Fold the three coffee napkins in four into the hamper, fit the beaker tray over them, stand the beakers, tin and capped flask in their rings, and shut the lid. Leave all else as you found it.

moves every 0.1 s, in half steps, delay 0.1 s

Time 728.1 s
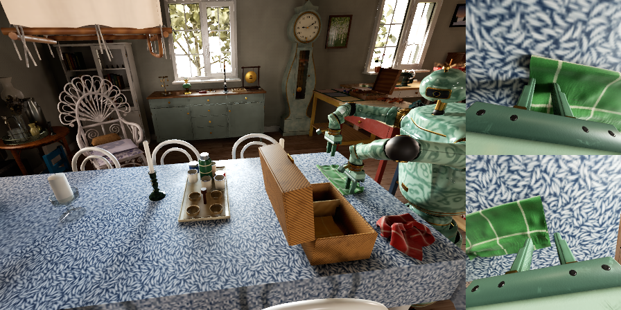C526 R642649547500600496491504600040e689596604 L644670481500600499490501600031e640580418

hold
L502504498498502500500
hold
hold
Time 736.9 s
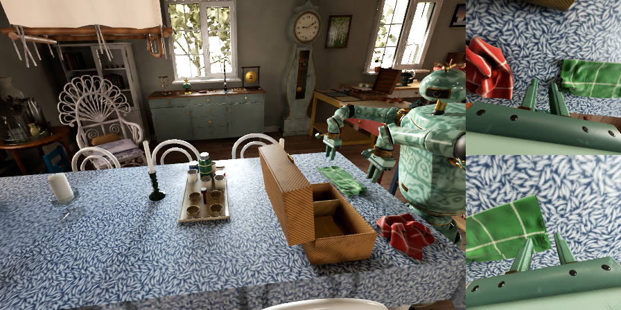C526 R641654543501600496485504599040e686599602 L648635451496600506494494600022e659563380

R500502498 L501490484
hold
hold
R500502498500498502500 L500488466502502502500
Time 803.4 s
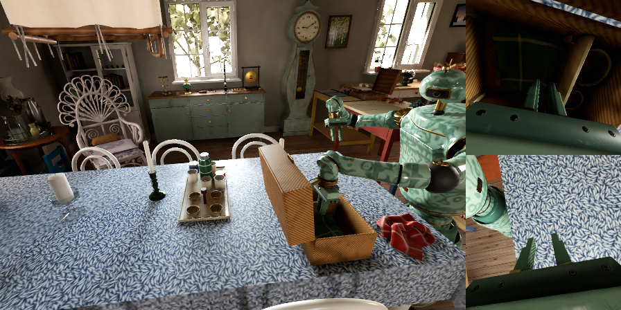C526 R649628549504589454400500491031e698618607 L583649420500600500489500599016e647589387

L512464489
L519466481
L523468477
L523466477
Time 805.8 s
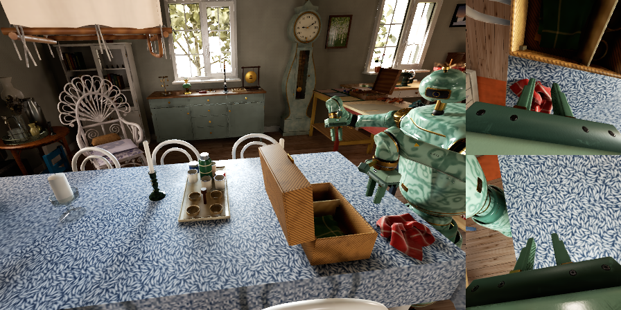C526 R649628549504589454400500491031e698618607 L620624405500600500491500600031e674581359

L586514492500508500500
L584514494500508500500
L584516494500508498500
L580514492500506498500
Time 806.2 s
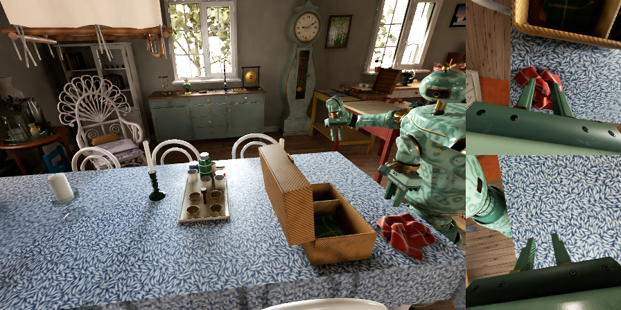C526 R649628549504589454400500491031e698618607 L637627404499600500498500600031e684586352

L552508496502504498500
hold
hold
hold
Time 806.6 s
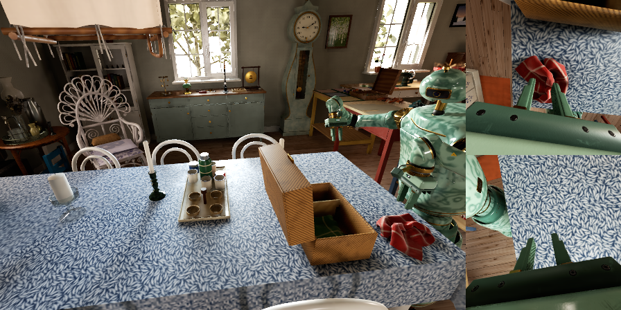C526 R649628549504589454400500491031e698618607 L646629403500600501500499600031e692590349

L504504496498516500500
L506508492498532500500
L506508492500538500500
L506508492500538500500
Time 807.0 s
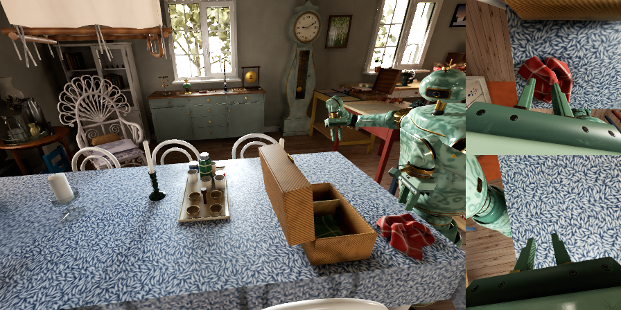C526 R649628549504589454400500491031e698618607 L646630402500600500519500598031e693591349

L506510492500536500500
L506510492500536500500
L506508492500538500500
L506508492498538502500
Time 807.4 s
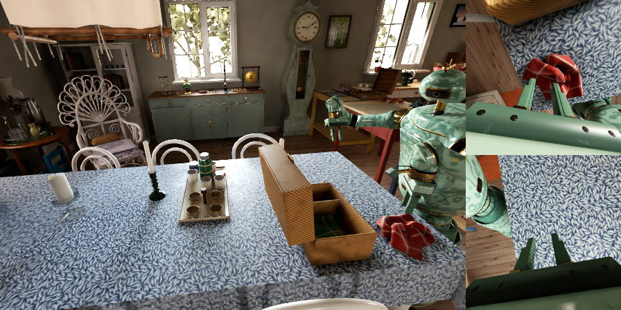C526 R649628549504589454400500491031e698618607 L647632400501600500542499591031e695593348

L506510492498538502500
L508510492500536500500
L506508490500536500500
L506508490500538500500
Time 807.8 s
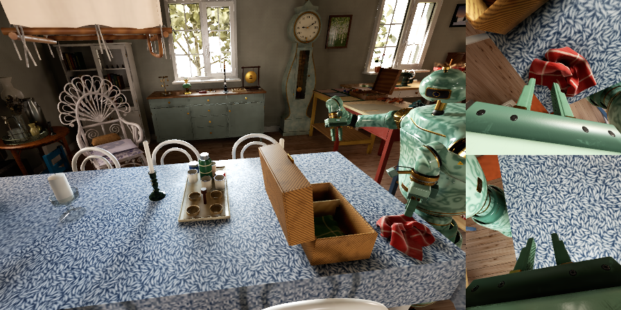C526 R649628549504589454400500491031e698618607 L649634398500600500568500573031e698595347

L506510492498538500500
L506510492498536500500
L506508492500536500500
L506508492500534500500e512512497
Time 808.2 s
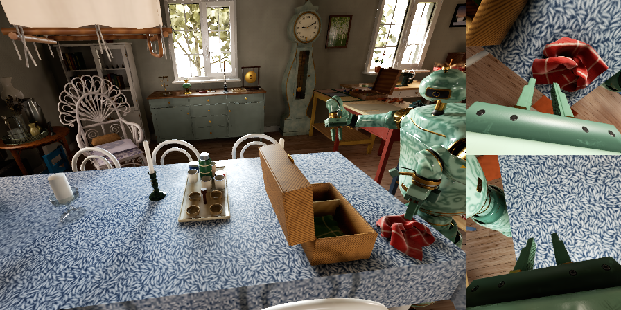C526 R649628549504589454400500491031e698618607 L649636396500600500584500554031e700595347

L504504496500522500500e506510500
hold
hold
L502500500
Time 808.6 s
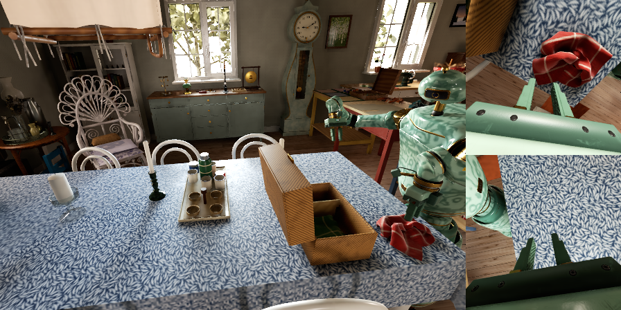C526 R649628549504589454400500491031e698618607 L650637396500600500590500543031e701597346

L502502498500502500500
L502508496500516500500
L506516492500530500500
L508520490500536500500
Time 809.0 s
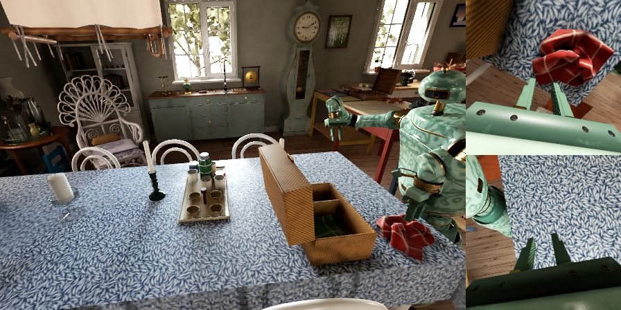C526 R649628549504589454400500491031e698618607 L650638395500600500594500535031e702597346

L505522488498536500500
L505522488498536500500
L505520488500536500500
L505520488500536500500
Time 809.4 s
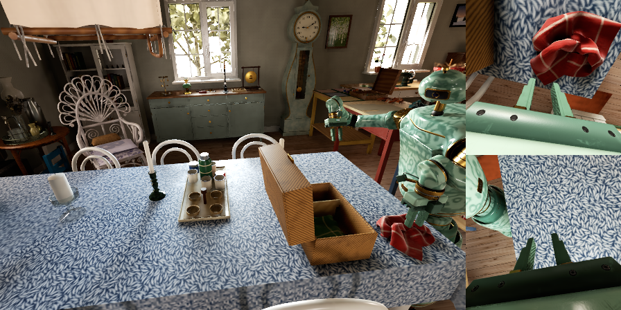C526 R649628549504589454400500491031e698618607 L651643392500600500600500509031e705599346

L505520488500536500500
L508520490500536500500
L508520490500536500500e516516501
L505520488498536500500e514518499
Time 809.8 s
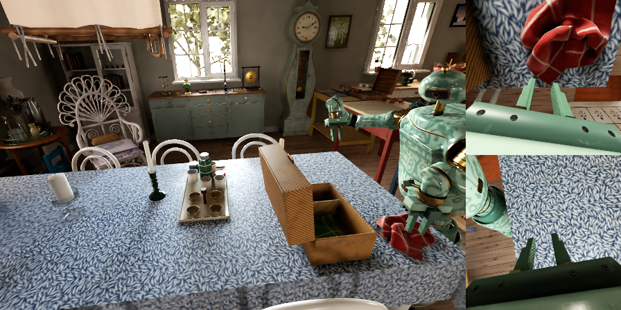C526 R649628549504589454400500491031e698618607 L653648390501600500598499482031e708601346

L505520488498536500500
L506522490500536500500
L506520490500536500500
L507520488500536500500
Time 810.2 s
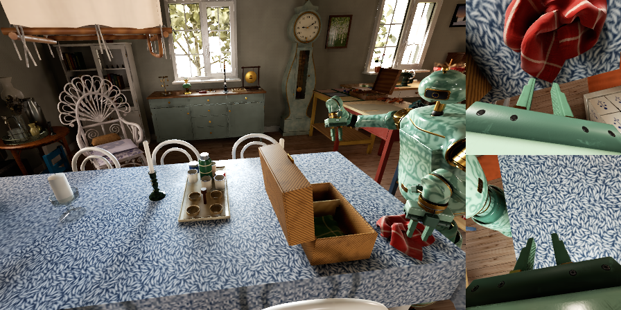C526 R649628549504589454400500491031e698618607 L654653388501600500590499455031e711604346

L505520488500534500500
L504512494500522500500
hold
hold
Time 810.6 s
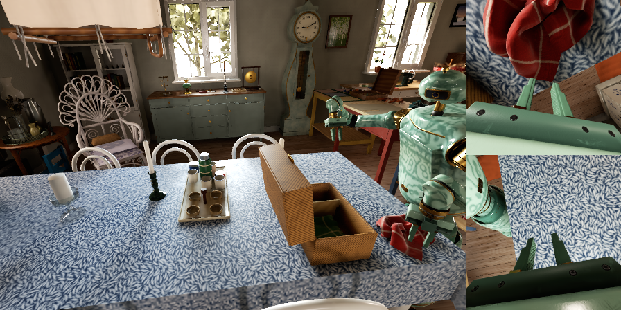C526 R649628549504589454400500491031e698618607 L654656386501600500579499438031e714606346

hold
L502530500498498500500e500508502
L504558500e506508500
L502554500e502500500
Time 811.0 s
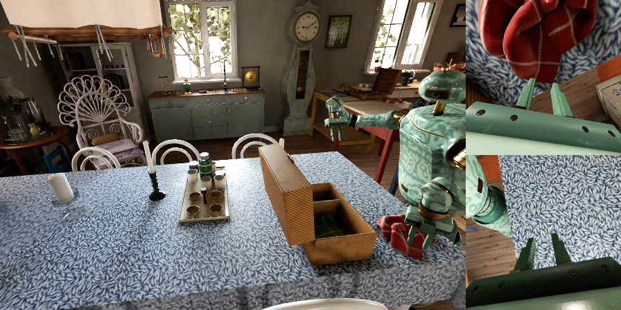C526 R649628549504589454400500491031e698618607 L655662386501600499579498439031e714607346

L502536500e500498500
L500518500e498498500
Le500500500
hold
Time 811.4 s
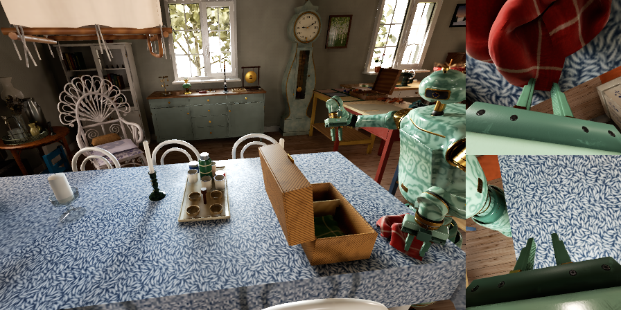C526 R649628549504589454400500491031e698618607 L655667386501600499579498439031e714606346

L502498500
hold
hold
L500502500
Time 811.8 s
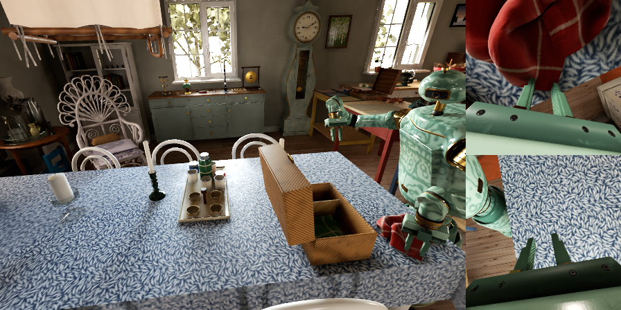C526 R649628549504589454400500491031e698618607 L655667386501600499579499439031e714606346

L500504500
L502506500e498488498
L502506500
L500508500
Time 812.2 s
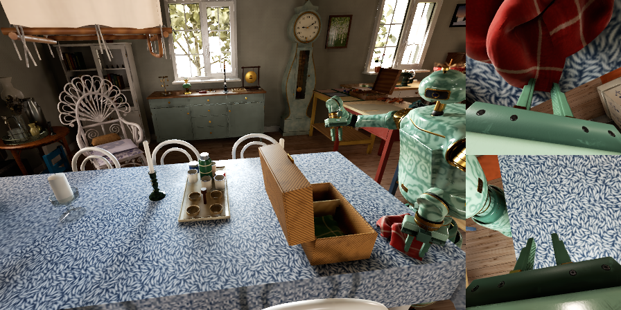C526 R649628549504589454400500491031e698618607 L655669386501600499579498439031e714605346

L500508500
L500506500
L502506500
L502508500
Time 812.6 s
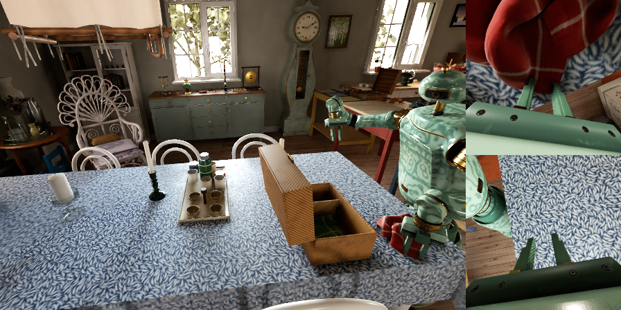C526 R650628549504589454400500491031e698618607 L655670386501600499579499439030e713604346

L500500500
hold
hold
hold
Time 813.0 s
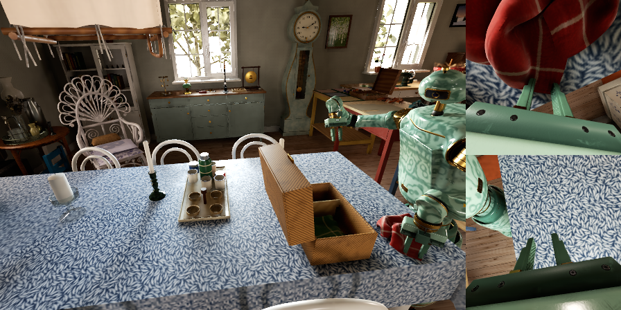C526 R649628549504589454400500491031e698618607 L655670386501600499579499439031e713604346

L502500500
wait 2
L502502500500502500500
hold
L502504500
L502504500500500498500
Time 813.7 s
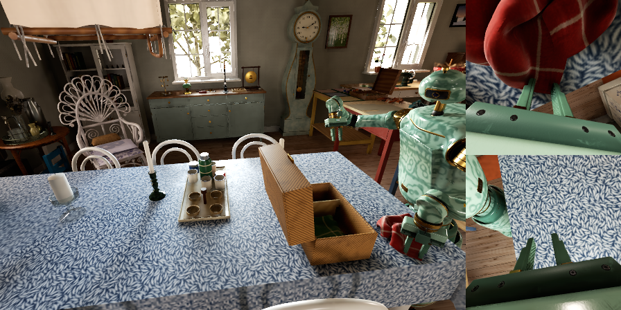C526 R650628549504589454400500491031e698618607 L655670386501600499579499438031e713604346

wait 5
L502506500
hold
hold
L502504500502500500500
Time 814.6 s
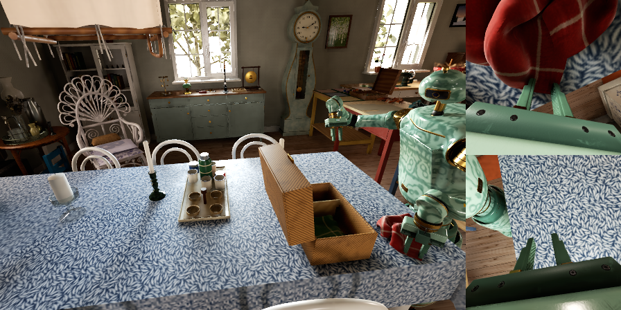C526 R650628549504589454400500491031e698618607 L655670386501600499579499438030e713604346

hold
hold
hold
hold
hold
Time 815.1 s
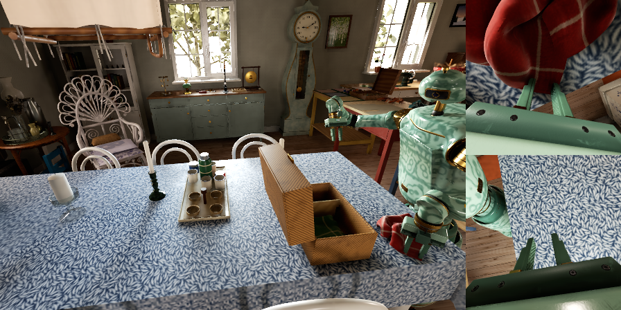C526 R650628549504589454400500491031e698618607 L655670386501600500579499438031e714604346

hold
L500506500500498500497
hold
L502504500
hold
L502504500502500500496
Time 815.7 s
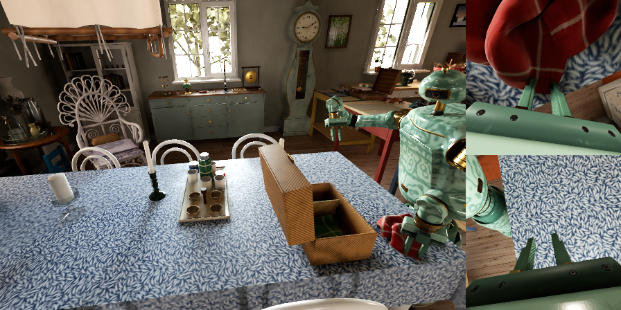C526 R650628549504589454400500491031e698618607 L655670386501600500579499439028e714604346

hold
hold
hold
L502506500500500500497
hold
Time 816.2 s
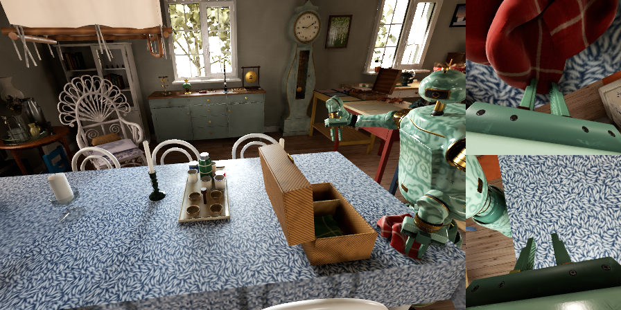C526 R650628549504589454400500491031e698618607 L655670386501600500579500439021e714604346

hold
L500504500
L500504500500500500496
hold
L502506500
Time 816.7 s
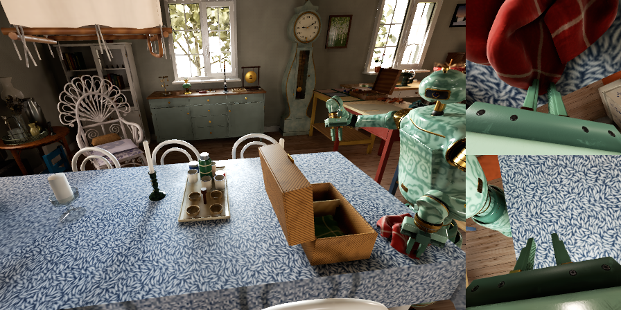C526 R650628549504589454400500491031e698618607 L655670386501600500579499439017e714604346

hold
L502504500500500500496
hold
hold
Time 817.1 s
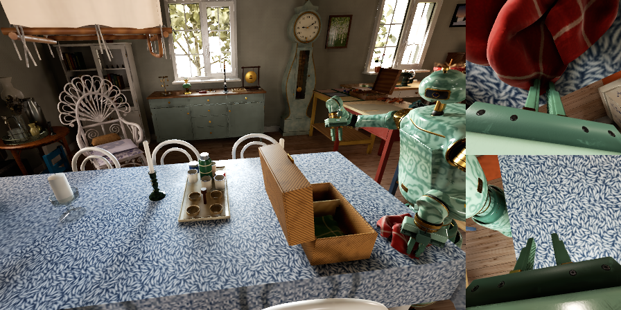C526 R650628549504589454400500491031e698618607 L655670386500600500579499439013e714604346

hold
L500506500500500498497
hold
hold
L502504500
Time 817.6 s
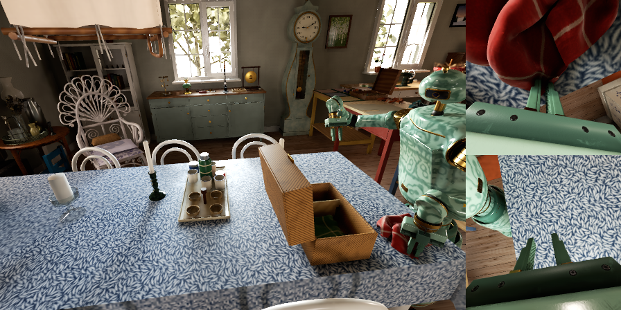C526 R650628549504589454400500491031e698618607 L655670386501600499579499439010e713604346

L502504500502500500497
L502506500502500500506
L502506500500500500500
L502504498
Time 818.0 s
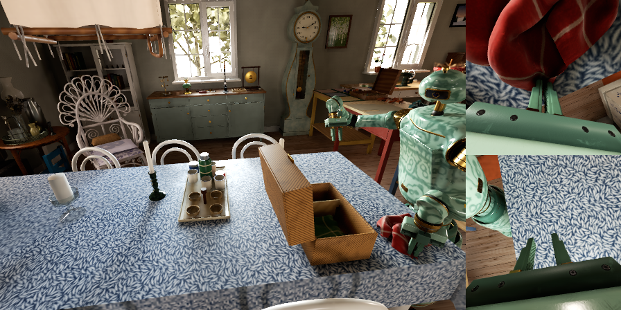C526 R650628549504589454400500491031e698618607 L655670386501600500579499439006e714604346

L502504498500500500497
hold
L502506500500500500505
hold
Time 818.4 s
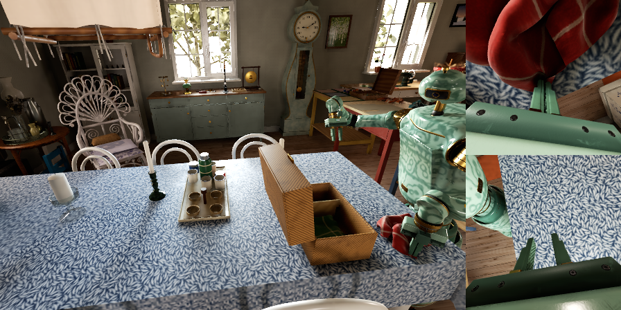C526 R650628549504589454400500491031e698618607 L655670386500600500579500439003e714604346

L502506500500500498495
L502504500
hold
hold
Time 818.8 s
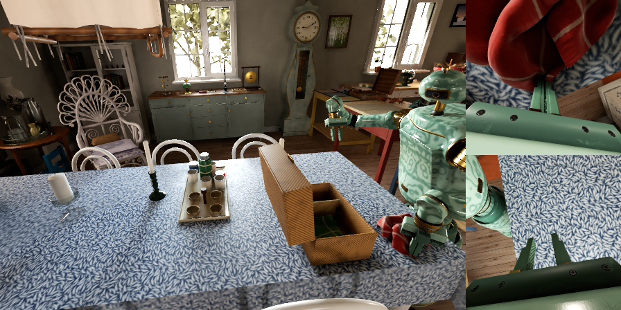C526 R650628549504589454400500491031e698618607 L655670386501600500579499439001e713604345

L502506500
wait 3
L500500500500500500500
L502498500
L502492502
L502482504
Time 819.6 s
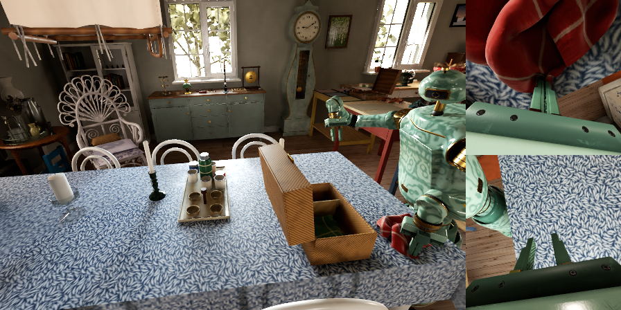C526 R649628549504589454400500491031e698618607 L655670386501600500579499439001e713604346

L500478504
L500478504
L500478504
L500480504
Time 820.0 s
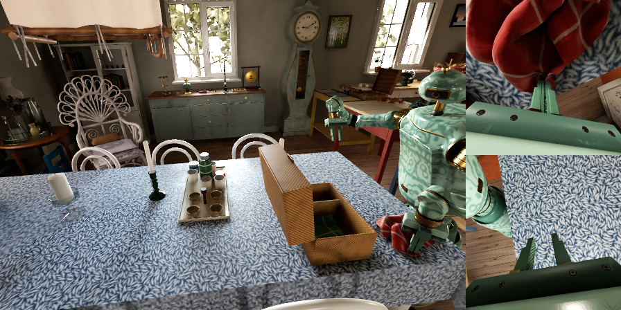C526 R649628549504589454400500491031e698618607 L655666387501600500579499439001e713604345

L500488502
hold
hold
hold
L500474510502498502500
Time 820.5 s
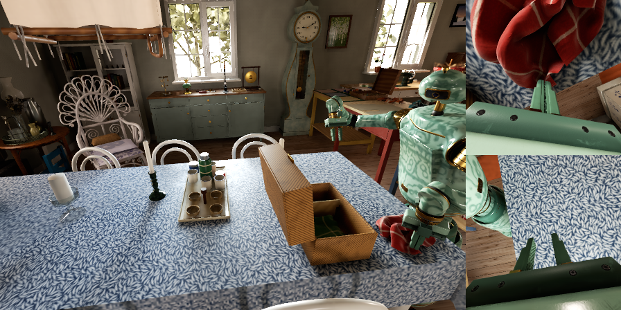C526 R649628549504589454400500491031e698618607 L655663387501600500579499439001e713603345

L499448520502494504500
L499438524502494504500
L499440524502494504500
L497440522502492504500
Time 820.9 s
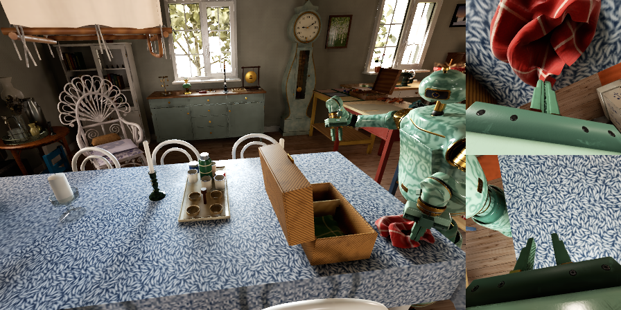C526 R650628549504589454400500491031e698618607 L655654391499600501581502441001e712602345

L497440522502492502500
L499438524502494502500
L499440526502494504500
L497444528502492504500
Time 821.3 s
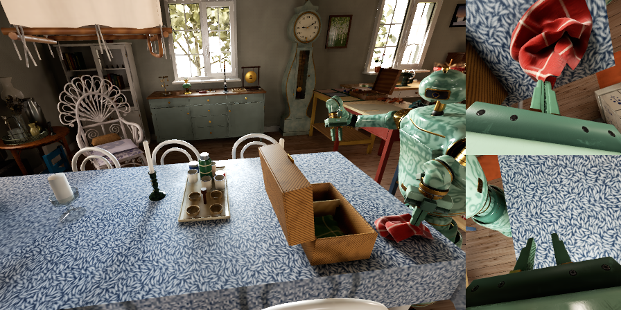C526 R649628549504589454400500491031e698618607 L654641396496600502584505446001e708599345

L493448532502490504500
L492450534504490504500
L492450534504490506500
L493450532502490506500
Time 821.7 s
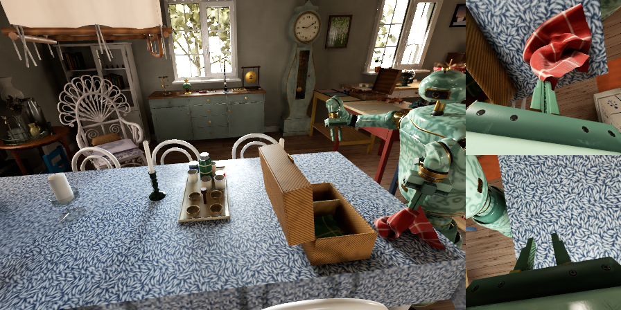C526 R649628549504589454400500491031e698618607 L652630402492600504587508452001e701595346

L494452534502490506500
L494452534504490504500
L494450534504490504500e463470516
L492450534502490506500e467464518
